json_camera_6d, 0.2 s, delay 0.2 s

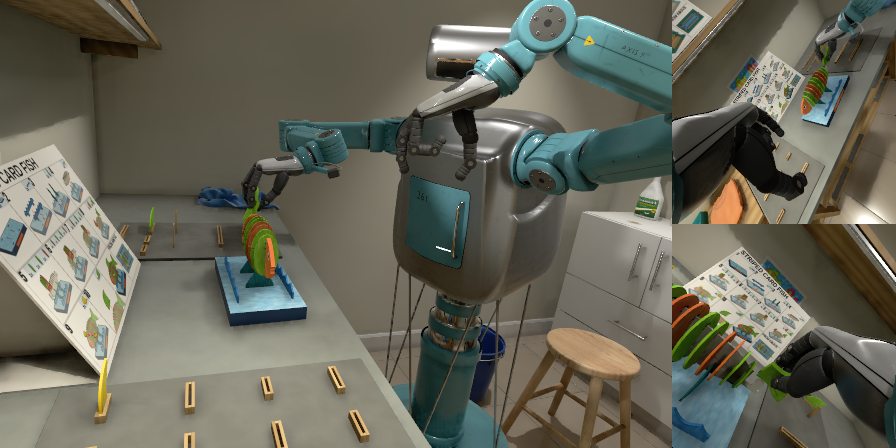R -182 -46 957, -48 87 11, -81 -39 -44, 4, tips 15 37 124, 24 56 126, 7 56 126. L 141 -79 620, -10 96 28, 99 13 -11, 44, tips 15 -6 121, 15 -87 122, 6 -44 74. Base. Camera 399, 9 -96 -28
{"right": {"position": [-0.182, -0.046, 0.957], "rotation": [0.344, 0.295, -0.892, -0.810, -0.388, -0.441], "gripper": 0.004, "thumb": [0.015, 0.037, 0.124], "index": [0.024, 0.056, 0.126], "middle": [0.007, 0.056, 0.126]}, "left": {"position": [0.141, -0.079, 0.620], "rotation": [0.141, -0.265, 0.954, 0.985, 0.133, -0.108], "gripper": 0.044, "thumb": [0.015, -0.006, 0.121], "index": [0.015, -0.087, 0.122], "middle": [0.006, -0.044, 0.074]}, "base": [0.000, 0.000, 0.000]}

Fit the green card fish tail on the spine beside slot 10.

{"right": {"position": [-0.184, -0.039, 0.955], "rotation": [0.343, 0.303, -0.889, -0.802, -0.398, -0.445], "gripper": 0.000, "thumb": [0.014, 0.042, 0.123], "index": [0.023, 0.054, 0.125], "middle": [0.007, 0.053, 0.125]}, "left": {"position": [0.141, -0.079, 0.620], "rotation": [0.141, -0.264, 0.954, 0.985, 0.132, -0.109], "gripper": 0.044, "thumb": [0.015, -0.007, 0.121], "index": [0.015, -0.087, 0.122], "middle": [0.006, -0.044, 0.073]}, "base": [0.000, 0.000, 0.000]}
